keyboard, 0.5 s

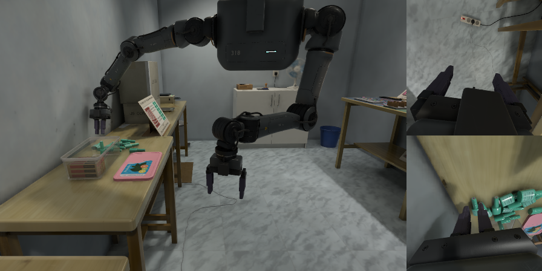R -567 337 1199, 0 94 -35, 100 0 -1, 20. L 68 394 665, 0 100 0, -95 0 31, 94. Base. Camera 408, 0 29 96, 100 1 0

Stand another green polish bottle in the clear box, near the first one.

R> f42 s13 i1
